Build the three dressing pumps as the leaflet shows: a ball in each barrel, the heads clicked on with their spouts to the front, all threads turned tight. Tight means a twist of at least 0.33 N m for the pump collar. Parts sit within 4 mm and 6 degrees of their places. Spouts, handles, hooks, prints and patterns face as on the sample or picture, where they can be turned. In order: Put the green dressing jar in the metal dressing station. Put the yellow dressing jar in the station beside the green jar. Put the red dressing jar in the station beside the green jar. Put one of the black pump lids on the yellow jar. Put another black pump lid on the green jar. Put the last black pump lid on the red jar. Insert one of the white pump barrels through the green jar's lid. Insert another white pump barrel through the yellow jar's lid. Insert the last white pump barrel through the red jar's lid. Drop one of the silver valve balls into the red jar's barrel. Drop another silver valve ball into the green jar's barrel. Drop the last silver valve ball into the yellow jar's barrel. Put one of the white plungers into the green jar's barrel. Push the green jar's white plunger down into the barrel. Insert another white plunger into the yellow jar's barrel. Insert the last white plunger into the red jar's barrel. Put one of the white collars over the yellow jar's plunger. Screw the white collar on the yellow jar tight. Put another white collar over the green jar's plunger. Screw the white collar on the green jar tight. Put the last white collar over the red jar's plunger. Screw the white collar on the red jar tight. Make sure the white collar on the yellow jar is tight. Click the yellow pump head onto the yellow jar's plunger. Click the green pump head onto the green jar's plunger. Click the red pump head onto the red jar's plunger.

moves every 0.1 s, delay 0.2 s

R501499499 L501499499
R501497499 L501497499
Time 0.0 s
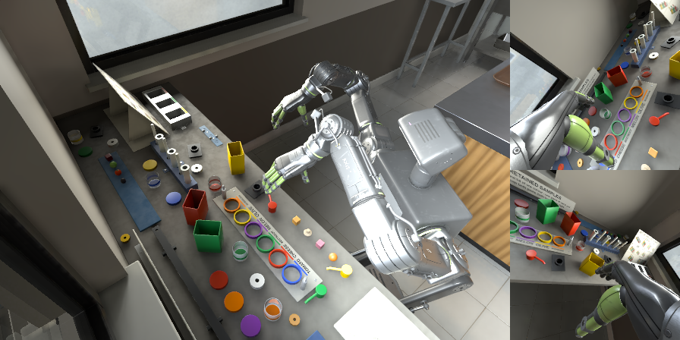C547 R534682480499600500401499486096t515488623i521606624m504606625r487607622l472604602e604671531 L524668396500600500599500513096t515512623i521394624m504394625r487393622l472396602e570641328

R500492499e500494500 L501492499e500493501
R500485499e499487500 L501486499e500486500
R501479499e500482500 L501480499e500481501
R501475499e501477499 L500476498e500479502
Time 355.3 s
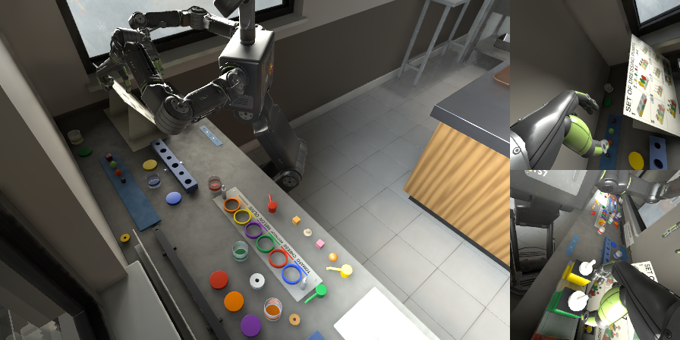C547 R385685580501600501545500411059t515510624i524584625m506584625r490540566l478540559e430649643 L376654494498600500597502476059t515490624i524416626m507416625r490460566l479461559e441637432

hold
R502499502e501495500 L502498503
Re501495500 L502498504
R501499502
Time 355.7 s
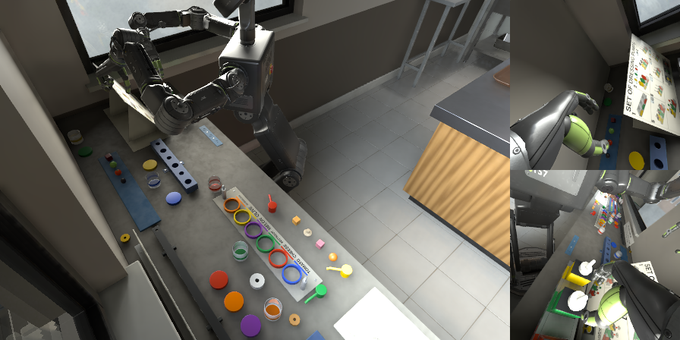C547 R385685580501600501545500411059t515510624i524584625m506584625r490540566l478540559e429649643 L376654494498600500597501476059t515490624i524416626m507416625r490460566l479461559e441637432

hold
hold
hold
R502506501
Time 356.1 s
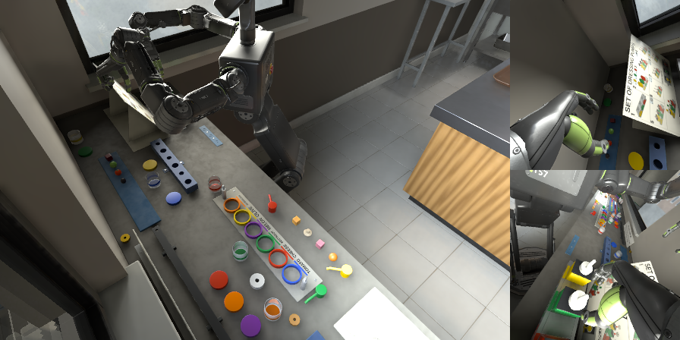C547 R385686580501600501545500411059t515510624i524584625m506584625r490540566l478540559e430648643 L376654495498600500597502476059t515490624i524416626m507416625r490460566l479461559e441637432

R502514503499500501500
R501520504498501501500 L502499501
R501522504498501501500
R501521502
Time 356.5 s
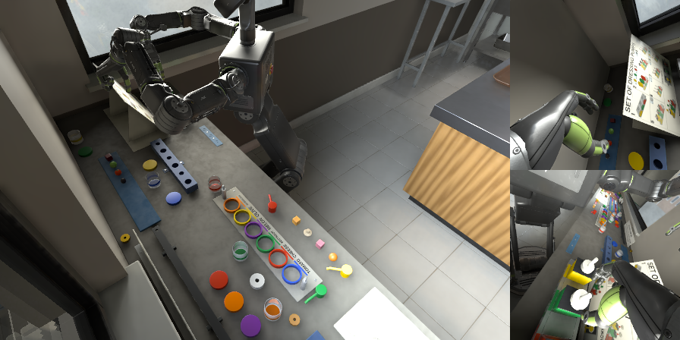C547 R385690581500600500545500411059t515510624i524584625m506584625r490540566l478540559e430650644 L376654495498600500597502476059t515490624i524416626m507416625r490460566l479461559e441637432

R501519501
R502517500
R502514501
R502508501
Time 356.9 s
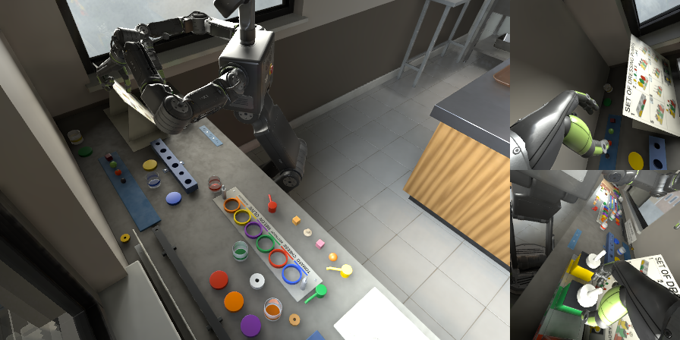C547 R385699581500600499544499410059t515510624i524584625m506584625r490540566l478540559e431656646 L376654495498600500597501476059t515490624i524416626m507416625r490460566l479461559e441637432

hold
R501499501
hold
hold
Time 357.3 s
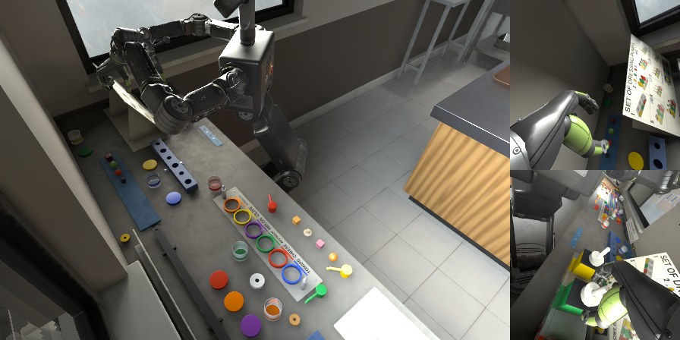C547 R385703581500600499544499410059t515510624i524584625m506584625r490540566l478540559e431658646 L376654495498600500597502476059t515490624i524416626m507416625r490460566l479461559e441637432

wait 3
R502500500499500501500t500512500i500488500m500489500
R502501500
Rt500512500i499488500m500488500
Rt500498500i499499500m500501500
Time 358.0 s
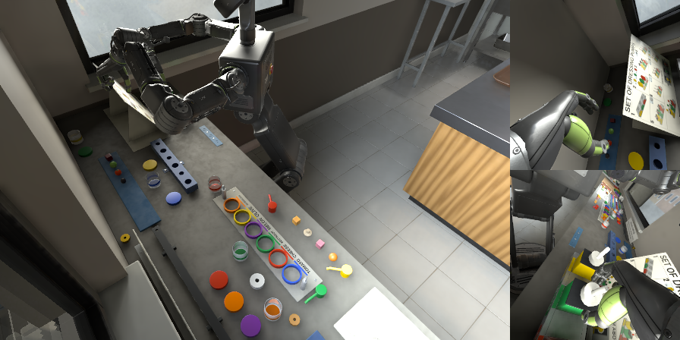C547 R385703581499600498544499410054t515512624i524581626m506581625r490540566l478540559e431658646 L376654495498600500597502476059t515490624i524416626m507416625r490460566l479461559e441637432

Rt501508499i499496499m500497499r500500499l501500499
Rt501519496i499492498m500493498r500500497l501500497
Rt502526493i499488497m500488496
R501499501500502500500t502524494r500500497l501500497
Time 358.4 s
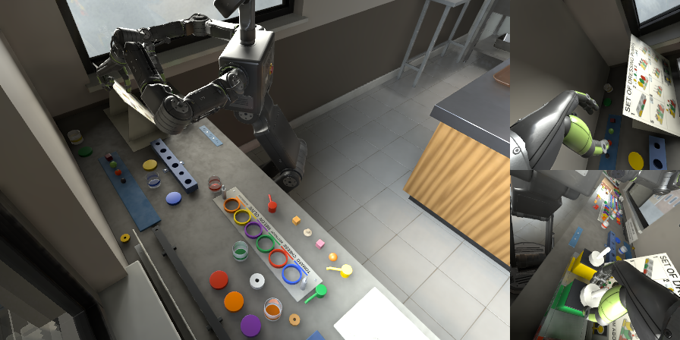C547 R385703581499600498544499410042t515517624i524574626m506575625r490540566l478540559e431659646 L376654495498600500597502476059t515490624i524416626m507416625r490460566l479461559e441637432

R502499500500512500500t502525494i499485497m500486496r500500497e505497509
R502499500500524501500l500500498
R502499501501538501500i498486497r500500497l500500498
R502500502500547500500l500500498e522487530
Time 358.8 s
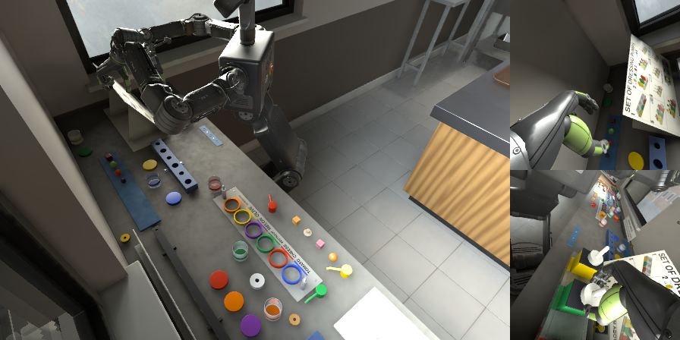C547 R385703581499600498537499407039t515520624i524573625m507575625r490540562l479540556e432658648 L376654495498600500597501476059t515490624i524416626m507416625r490460566l479461559e441637432

R503500501499546501500r500501497l500501498e520474523
R502500501500541501500
R502500501500538500500
R502500501500536500500t504525493r500501498l500501498 L501497501500500500500
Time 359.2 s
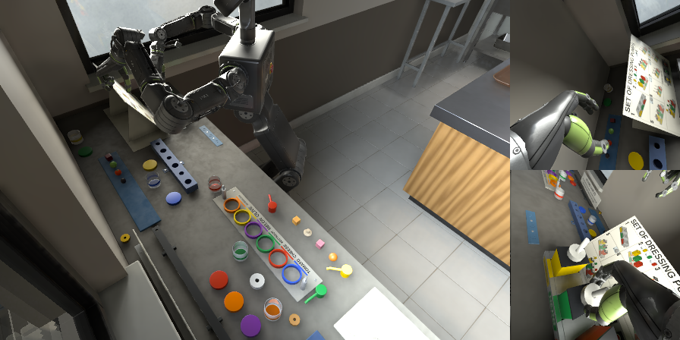C547 R385703581498600500476499403039t514520624i524573625m507575625r490540559l479540553e441651660 L376654495498600500597502476059t515490624i524416626m507416625r490460566l479461559e441637432

R502500501500535500500
R502501501501535500500e496491494
R502501501501537501500m499486496r500502499
R501501501501540501500
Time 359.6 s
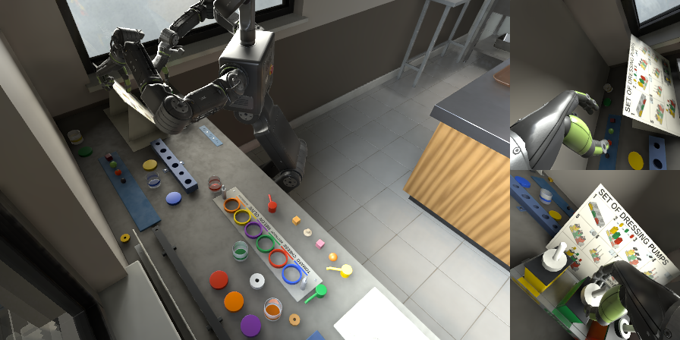C547 R386703580498600500429499430039t514520624i524573625m507575625r490541556l478541551e444641661 L376654495499600500597501476059t515490624i524416626m507416625r490460566l479461559e441637432

R501501500501544500500
R501500500501549500500
R501500500501552501500e475494458
R500500500501553501500
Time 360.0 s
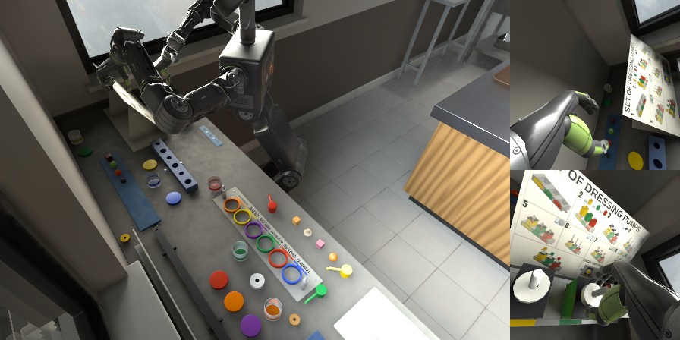C547 R386703580499600501402499482039t515520624i524573625m506575625r490543556l478542551e439639654 L376654495499600500597501476059t515490624i524416626m507416625r490460566l479461559e441637432

R500500500501553500500e478499452
R501500500501553500500
R501500501501553500500e485503454 L502499501
R501500501501553500500e491493454
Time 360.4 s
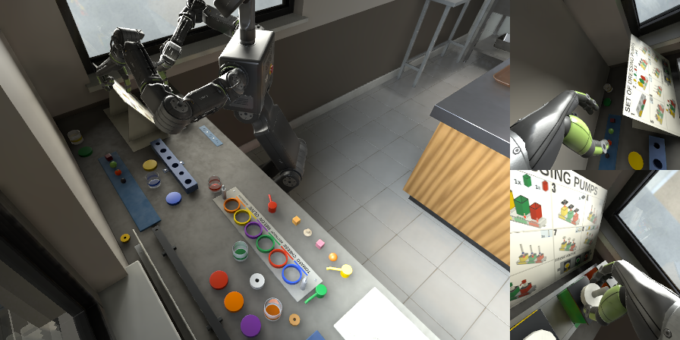C547 R385704580500600501418500557039t515520624i524573625m506574625r490543556l478542551e429638636 L376654495499600500597501476059t515490624i524416626m507416625r490460566l479461559e441637432

R501499501501548500500e492505464
R502499500501538501500e492520478
R502499501500524500500t502513498i499493499m500493499
R501499501500510500500t501500500i500500501m500499500
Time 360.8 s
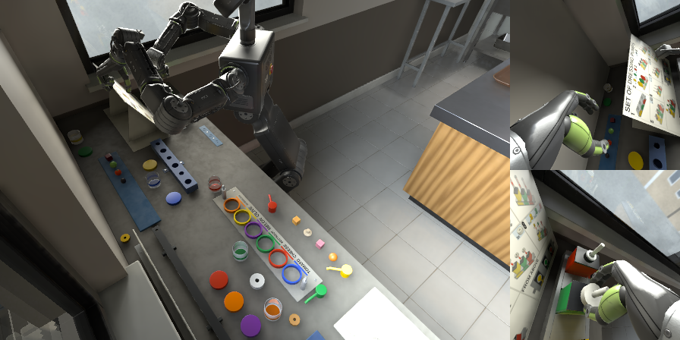C547 R385704579502600501481499598039t515520624i524573625m506574625r490543556l478542551e424639619 L376654495499600500597501476059t515490624i524416626m507416625r490460566l479461559e441637432

R501498501500496500500t500498500i500502500m500502500
R502498500500482500500t500496500i500504500m500504500
R502499501500468500500t500491500i500509499m500509500r500499502l500499501e506480512
R502499501500456500500i499510499r500497503l501498505
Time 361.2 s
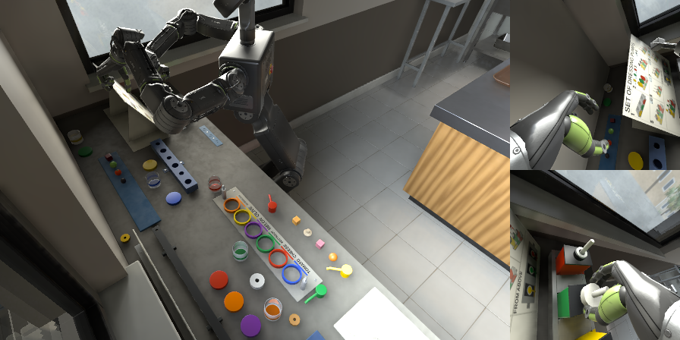C547 R385704580502600501499499600042t515518624i524575626m506576625r490543556l478542551e423642617 L376654495499600500597501476059t515490624i524416626m507416625r490460566l479461559e441637432

R503499502500450499500t500495500i499505500m500504500r500498506l500499504
R503499502499448499500t500499500r500499504l501498504
R502499502499448500500m500499500l501499504
R502499501499448500500r500500502l501500504
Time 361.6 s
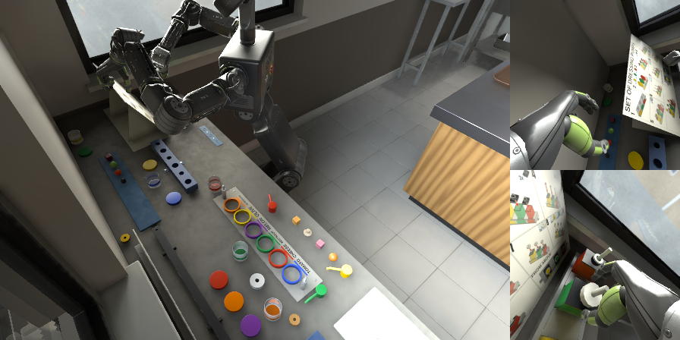C547 R385704579502600502442499581059t515510624i524584625m507584625r490540559l478540554e426635627 L376654495499600500597501476059t515490624i524416626m507416625r490460566l479461559e441637432

R503499501500448499500e521502544
R503499501500448499500r500500502l500500502
R502499501499450499500r500500502e522507536
R501500502499455500500
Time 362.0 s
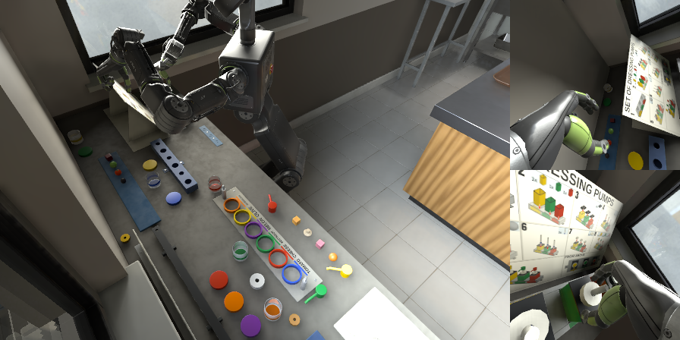C547 R386704580500600503401499515059t515510624i523584626m507583625r490540563l479539559e434635646 L376654495499600500597501476059t515490624i524416626m507416625r490460566l479461559e441637432

R501499503499459500500r500500502
R500499502499462499500
R500499501499465499500
R500499501499466500500
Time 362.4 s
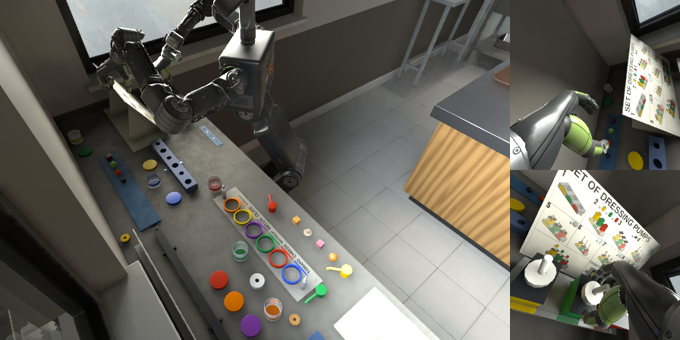C547 R386704580498600502415500448058t515510624i523584626m507583625r490540565l479539560e442638659 L376654495499600500597501476059t515490624i524416626m507416625r490460566l479461559e441637432

R500499501499464500500e494537502
R501499502500462500500e490550497
R501500502500459500500e487547488
R501499502500454500500
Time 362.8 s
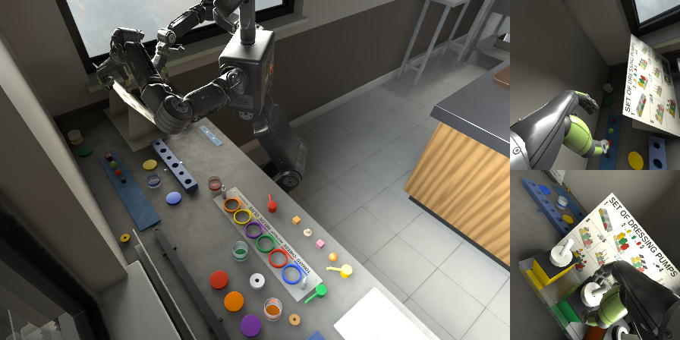C547 R385703580498600500452499412058t515510624i523584626m507583625r490540566l479539560e442648661 L376654495499600500597501476059t515490624i524416626m507416625r490460566l479461559e441637432

R500499501500452500500t500508500i500493500m500493500
R500499500499458500500t500513500i500488500m500488500
R501499500500469500500t500512500i500489500m500488500
R502499501500484501500t500499500i500501500m500500499
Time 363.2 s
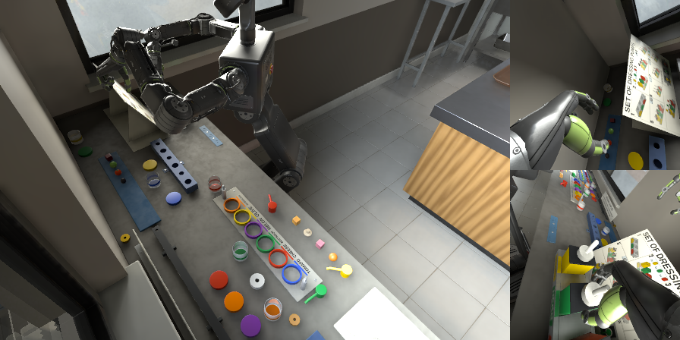C547 R385703581499600499517499401055t515511624i523582626m506582625r490540566l479539560e435662653 L376654495499600500597501476059t515490624i524416626m507416625r490460566l479461559e441637432

R502499502500495501500t500506499i500500499m500499498r500500499l500500499
Rt501517496i499495498m500494497r500500497l500500497
Rt501524494i499489498m500489497l501500497
Rt501521495r500500497
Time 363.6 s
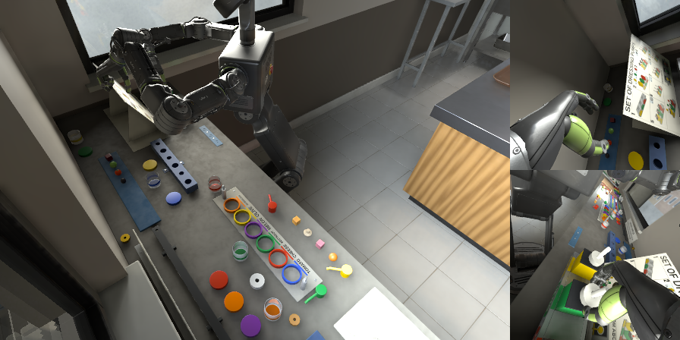C547 R385703581499600498544499410043t515518624i523576626m506576625r490540566l479539560e431663646 L376654495499600500597501476059t515490624i524416626m507416625r490460566l479461559e441637432

Rt501523494i499486497m499485496r500500497l501501497
hold
R501499501500503500500i499487498r499500497l500500498
R501499501500513500500t502524494i499488498m500487497r499500497l500500498
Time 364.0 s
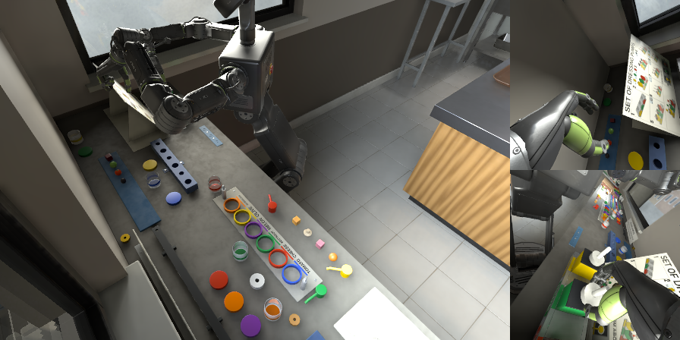C547 R385704581499600498544499410039t515520624i524574625m506575625r491540562l479539556e431663646 L376654495499600500597501476059t515490624i524416626m507416625r490460566l479461559e441637432

R502499501501526500500e512496520
R503499501501539500500
R503500501500547501500r500501498l500501498
R502500501499546501500e520482526
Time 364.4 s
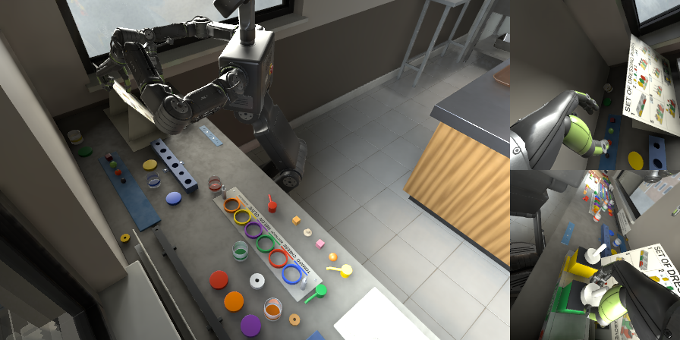C547 R385704581499600499525499403039t515520624i524573625m506575625r490540558l479540553e434662651 L376654495499600500597501476059t515490624i524416626m507416625r490460566l479461559e441637432

R502500501500542501500
R502500501500539501500r500502499l500501499
R502500500500538500500e504479502
R502500501500537500500e501476498
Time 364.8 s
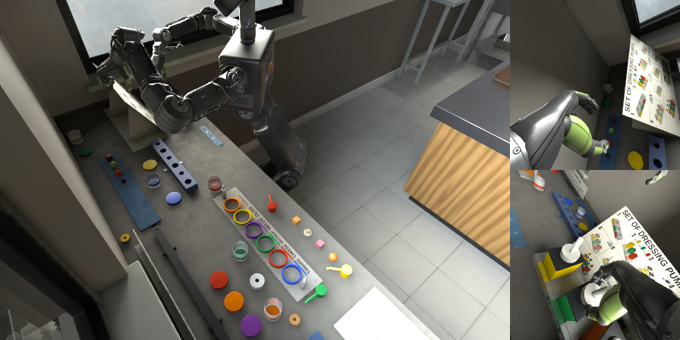C547 R385703581498600500460499408039t514520624i524573625m506575625r490541557l478541551e442655661 L376654495499600500597501476059t515490624i524416626m507416625r490460566l479461559e441636432

R502500501501538500500
R502500501501541500500
R501501500500543501500
R501501500501547501500e479494472
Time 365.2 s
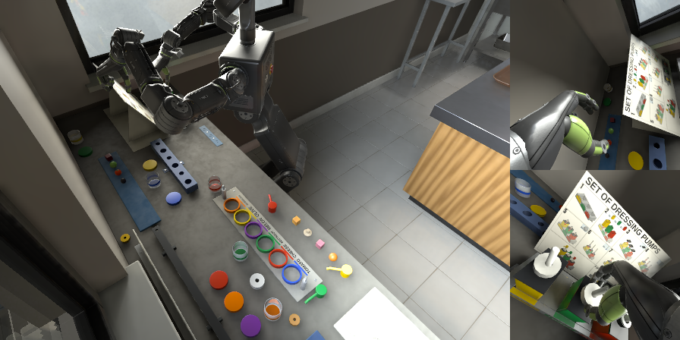C547 R386703580498600501417499444039t514520624i524573625m506575625r490543556l478541551e442646661 L376654495499600500597501476059t515490624i524416626m507416625r490460566l479461559e441637432

R501500500501551500500
R501500500501553500500e474495455
R500500500501553500500
R501500500501553500500e479500452
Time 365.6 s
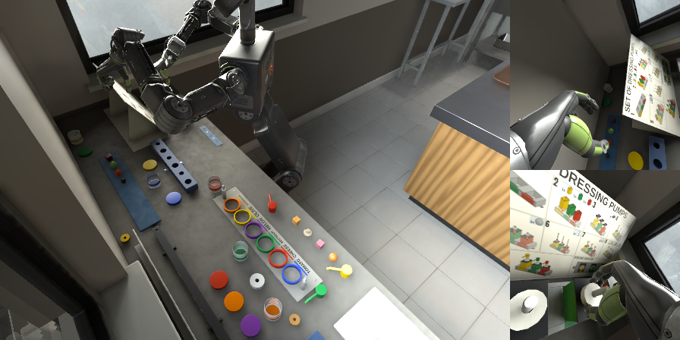C547 R385704580499600502401499510039t514520624i524573625m506575625r490543556l478541551e434644650 L376654495499600500597501476059t515490624i524416626m507416625r490460566l479461559e441637432

R501500501501553500500e485487450
R501500501501553500500e491477450
R501499501501552501500
R501499500500543501500e492517474
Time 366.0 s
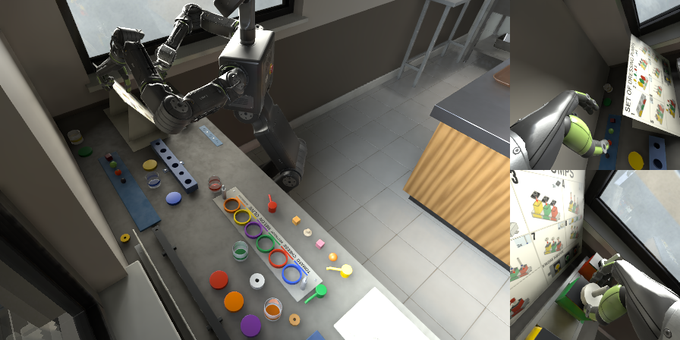C547 R385704580501600501438500578039t514520624i524573625m506575625r490543556l478541551e426641630 L376654495499600500597501476059t515490624i524416626m507416625r490460566l479461559e441637432

R501500501500531500500t503519496i498491498m500490497
R501499502500517500500t501506499i499497499m500496499
R502498501500504500500t500499500i500501500m500501500
R502498501500489500500t500497500i500503500m500503500
